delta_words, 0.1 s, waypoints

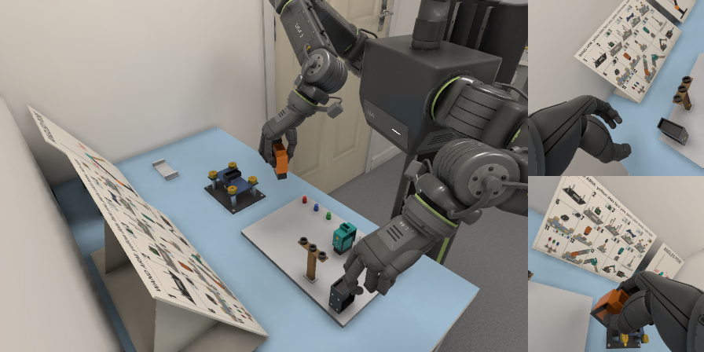R 19 376 593, 1 100 -1, -97 0 -23, 15, tips 13 25 104, 20 53 106, 5 53 105, -8 36 47, -18 35 43. L 140 399 297, 0 100 0, 96 0 29, 32, tips 13 -17 105, 20 -62 105, 5 -62 105, -9 -34 56, -18 -33 50. Base. Camera 557, -2 57 82, 100 4 0

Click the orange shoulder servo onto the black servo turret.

R left 36 down 2 away 39 tipaway 1 cw 17 close 14t502518494i499490497m500493497r500499500l501499501 L right 1 cw 1 open 1t500500500i500500500m500500500r500500500l500500500 B500500500
